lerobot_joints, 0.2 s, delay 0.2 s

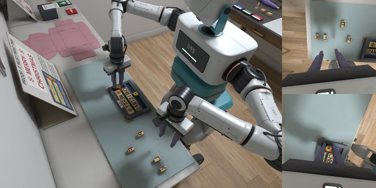R joints 100 45 -104 113 -86 81 -32, 414 -179 846, 0 0 -100, -99 -16 0, 29. L joints 106 58 -97 122 -79 91 -101, 375 233 911, 0 0 -100, 27 -96 0, 51. Torso joints 288. Base. Camera 692 503 1626, -35 -56 -75, -88 47 7
{"right_j1.pos": 100.0, "right_j2.pos": 44.6, "right_j3.pos": -103.5, "right_j4.pos": 113.0, "right_j5.pos": -85.9, "right_j6.pos": 81.3, "right_j7.pos": -31.9, "right_grip.pos": 22, "left_j1.pos": 105.7, "left_j2.pos": 57.9, "left_j3.pos": -96.6, "left_j4.pos": 121.9, "left_j5.pos": -79.2, "left_j6.pos": 91.3, "left_j7.pos": -100.9, "left_grip.pos": 39, "t1.pos": 288.2, "forward.pos": 0.0, "left.pos": 0.0, "turn_left.pos": 0.0}

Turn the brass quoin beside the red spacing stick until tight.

{"right_j1.pos": 99.6, "right_j2.pos": 43.9, "right_j3.pos": -103.1, "right_j4.pos": 112.0, "right_j5.pos": -85.8, "right_j6.pos": 81.5, "right_j7.pos": -69.6, "right_grip.pos": 15, "left_j1.pos": 105.6, "left_j2.pos": 57.9, "left_j3.pos": -96.6, "left_j4.pos": 121.8, "left_j5.pos": -79.2, "left_j6.pos": 91.3, "left_j7.pos": -100.9, "left_grip.pos": 39, "t1.pos": 288.2, "forward.pos": 0.0, "left.pos": 0.0, "turn_left.pos": 0.0}
